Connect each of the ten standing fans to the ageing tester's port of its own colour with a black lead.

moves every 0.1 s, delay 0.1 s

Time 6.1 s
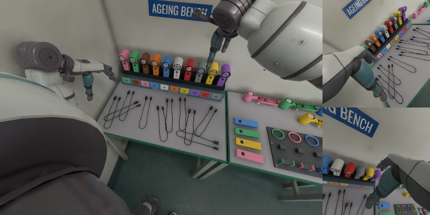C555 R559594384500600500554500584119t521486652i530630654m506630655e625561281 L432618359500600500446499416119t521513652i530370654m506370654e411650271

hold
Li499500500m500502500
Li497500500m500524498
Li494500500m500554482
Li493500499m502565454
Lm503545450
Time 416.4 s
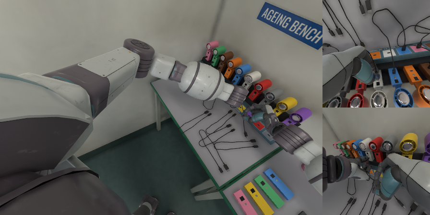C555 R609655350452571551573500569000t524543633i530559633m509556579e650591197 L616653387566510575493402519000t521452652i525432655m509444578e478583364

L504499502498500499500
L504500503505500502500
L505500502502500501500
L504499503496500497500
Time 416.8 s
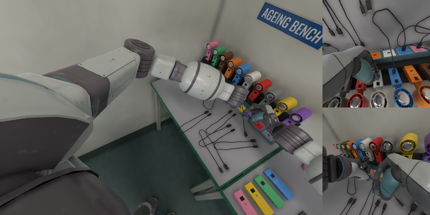C555 R610655350452571551573500569000t524543633i530559633m509556579e650591197 L616653387566510575493402519000t521452652i525432655m509444578e478583364

L504499503499500499500
L504500503505501502500
L504500501504501502500
L504499502499500499500
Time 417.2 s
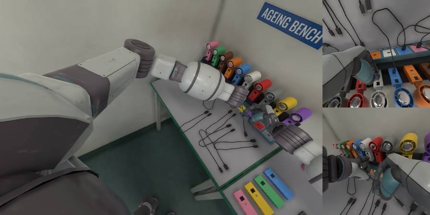C555 R610655350452571551573500568000t524543633i530559633m509556579e650591197 L616653387566509575494402518000t521452652i525432655m509444578e478583364

hold
L503499502498500499500
hold
hold
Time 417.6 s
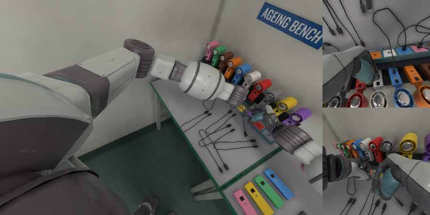C555 R610655350452571551573500569000t524543633i530559633m509556579e650591197 L616653387566510575492402520000t521452652i525432655m509444578e477583364

L504500502503500502500t504472489i506528487
L504500503505500502500t504470487i506531485
L504500503499500499500t504469487i506532485
L504499503493500496500t504469486
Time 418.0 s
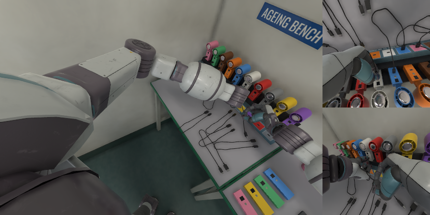C555 R610655350452571551573500568000t524543633i530559633m509556579e650591198 L616653387566510575494402518000t521452652i525432655m509444578e478583364

L503499503498500499500
L503500503506500503500
L504500502502500501500
L504499503494500496500
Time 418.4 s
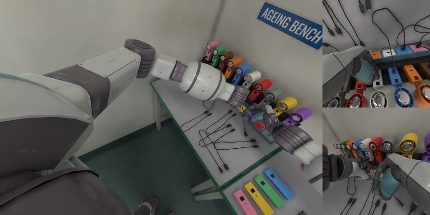C555 R609655350452571551573500568000t524543633i530559633m509556579e650591197 L616653387566510575494402518000t521452652i525432655m509444578e478583364

L504499503498500498500
L503500503506500503500
L504500502502501501500
L504499503494500497500
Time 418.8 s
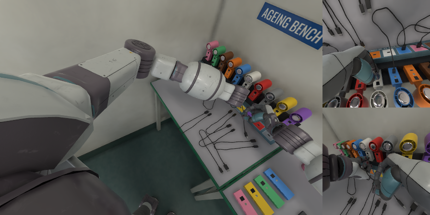C555 R609655350452571551573500569000t524543633i530559633m509556579e650591197 L616653387566510575493402519000t521452652i525432655m509444578e478583364

L504499503498500499500
L504500503506500503500
L504500503502500501500
L504499503495500497500
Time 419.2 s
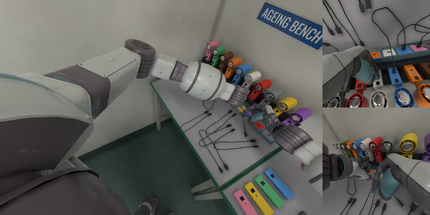C555 R610655350452571551573500568000t524543633i530559633m509556579e650591197 L616653388566510575493402519000t521452652i525432655m509444578e479583364

L504499503498500499500
L504500503506500503500
L505500503502500500500
L505499503495500496500
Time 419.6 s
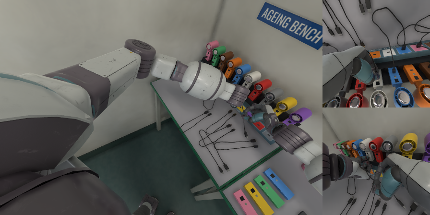C555 R610655350452571551573500569000t524543633i530559633m509556579e650591197 L617653388566510575493402518000t521452652i525432655m509444578e479583364

L505499504498500499500
L505500504506501503500
L506500503502501501500
L506499504494500497500
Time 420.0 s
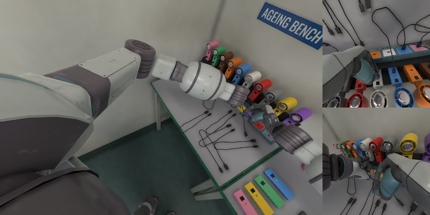C555 R610655351452571551573500569000t524543633i530559633m509556579e650591198 L617653388566510575493402518000t521452652i525432655m509444578e479583364

L506499504498500499500e503496501
L506500504506500503500e511496498
L507500504502500501500e506498499
L507499504494500496500e498499501
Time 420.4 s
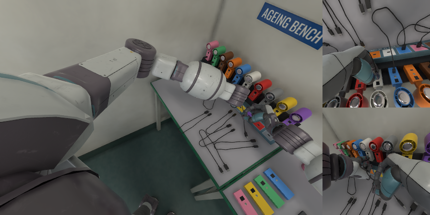C555 R610655351452571552573500569000t524543633i530559633m509556579e650591198 L617653388566510575494402519000t521452652i525432655m509444578e479582364

L506500504498500498500
L507500504506501503500
L507500504503501501500
L507499504494500497500
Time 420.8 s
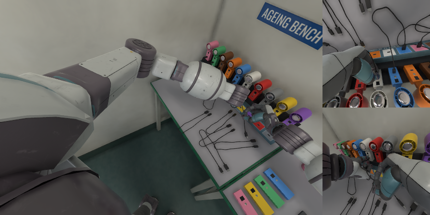C555 R610655351452571551573500569000t524543633i530559633m509556579e650591198 L617653388566510575493402518000t521452652i525432655m509444578e479582364

L506499505495500497500
L506499505501500500500
L507500504504500502500
hold
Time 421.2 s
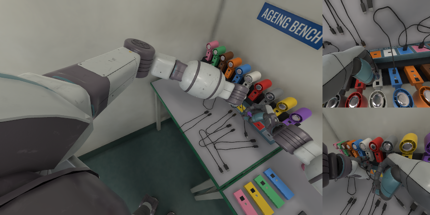C555 R610655351452571551573500569000t524543633i530559633m509556579e651591198 L617653388566511575492402521000t521452652i525432655m509444578e479582364

hold
hold
L505500503
L503500502
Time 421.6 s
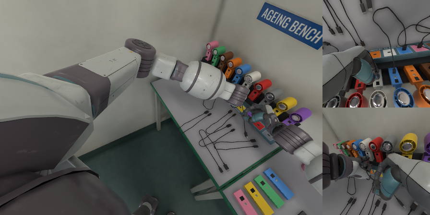C555 R610655351452571551573500569000t524543633i530559633m509556579e650591198 L617653388565510575493402520000t521452652i525432655m509444578e479582364

L501500500
L500500499
L498500499
L497500498
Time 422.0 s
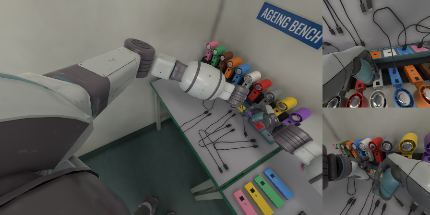C555 R609655350452571551573500569000t524543633i530559633m509556579e650591197 L616653387566510575492402520000t520452652i525432655m509444578e477582364

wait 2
Lt505469486i506533483
hold
Lt505471488i505530486
L500500500t505474490i505526488
L501500500t504476491i504525489
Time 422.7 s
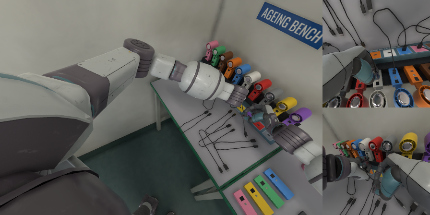C555 R609655350452571551573500569000t524543633i530559633m509556579e650591197 L616653387566510575492402520000t520452652i525432655m509444578e477583364

Lt503484494i503516493m500500502
L501500500t502500499i500500498m500500507
Lt501511501i497489500m500501512
Lt501512501i497488500m500501510
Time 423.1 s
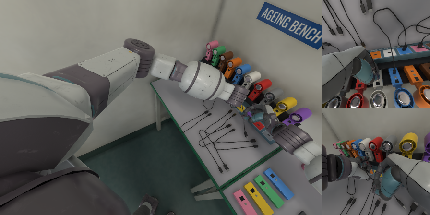C555 R609655350452571551573500569000t524543633i530559633m509556579e650591197 L616653387566510575492402520000t521454652i525430654m509445583e478583364

Lt500511501i497489501m500500507
Lt500504500i499496500
hold
L499499499t500499500
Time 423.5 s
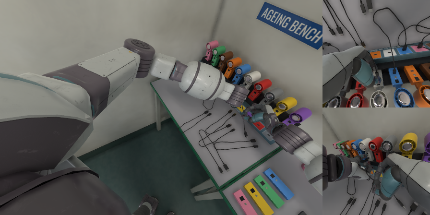C555 R609655350452571551573500569000t524543633i530559633m509556579e650591197 L616653387566510575492402520012t521465653i523420655m509445593e478583364

L494496492
L488491483
L480482475
L474474473499499499500
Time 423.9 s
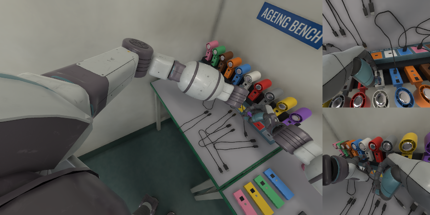C556 R609655350452571551573500569000t524543633i530559633m509556579e650591197 L613652384566510575493402520012t521464653i523419655m509445593e475582364

L471472477493492496500
L473477483485484493500
L478486488479477491500
R500500500 L484494492477474490500
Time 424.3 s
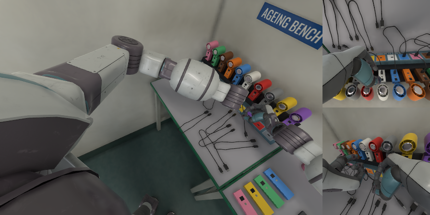C555 R610655350452571551573500569000t524543633i530559633m509556579e650591197 L601641374556517581483407531012t521464653i523419655m509445593e465582366

R497495499503503502500 L488499494476473490500
R492488497507506504500e492514487 L489500495476473490500
R486482494511508506500 L489500496476473490500
R483477494515510508500 L489500497476474489500
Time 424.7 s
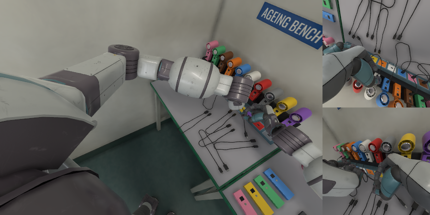C556 R607652350452566558576499565000t524543633i530559633m509556579e647595193 L594642372527541587455425549012t521464653i523419655m509445593e463589363

R480476493517512510500e473541474 L489503498476474490500e491515495
R478473493519514511500e467546476 L490503500477475490500e490514495
R478471493520515511500e460551478 L491502501477475490500
R477472494520514511500 L489504501477474490500
